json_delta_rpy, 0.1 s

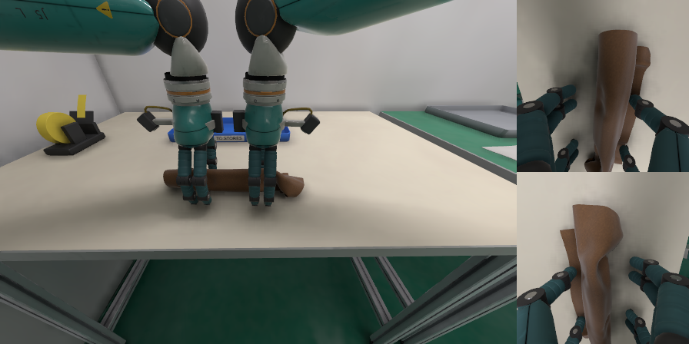R 459 -6 22, 0 1 -100, -100 3 0, 76, tips 0 -47 146, 12 46 147, -12 46 147. L 462 100 22, 1 2 -100, 100 -2 1, 76, tips 0 47 145, 12 -46 147, -12 -46 147. Base. Head 0 34. Camera 195 0 224, 83 0 -56, 0 -100 0

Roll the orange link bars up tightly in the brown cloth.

{"right": {"position": {"x": -2.7, "y": 0.1, "z": 0.1}, "rotation": {"roll": -0.5, "pitch": -0.5, "yaw": 0.0}, "grip": 0.61}, "left": {"position": {"x": -2.7, "y": -0.2, "z": 0.1}}}
